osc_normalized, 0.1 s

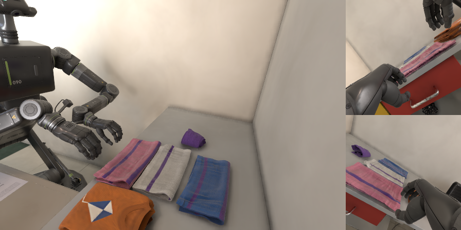R 632 -109 892, 31 19 -93, 93 15 34, 40, tips 15 20 124, 21 74 125, 4 75 125, -13 75 122, -27 77 109. L 548 88 807, 62 7 -78, -77 -13 -63, 27, tips 15 -27 124, 21 -68 125, 4 -70 125, -13 -70 122, -27 -72 109. Base. Camera 1110 -492 1304, -38 83 -40, 89 45 9

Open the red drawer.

[0.000, 0.000, 0.000, 0.000, 0.000, 0.000, 0.17, 0.000, 0.000, 0.000, 0.000, 0.000, 0.000, 0.000, 0.000, 0.000, 0.000, 0.000, 0.000, 0.000, 0.000, 0.000, 0.009, -0.036, -0.080, 0.019, -0.066, 0.005, 0.50, 0.001, -0.034, -0.006, 0.000, 0.013, -0.004, 0.000, 0.008, 0.000, 0.000, 0.000, 0.000, 0.000, 0.000, 0.000, 0.000, 0.000, 0.000]
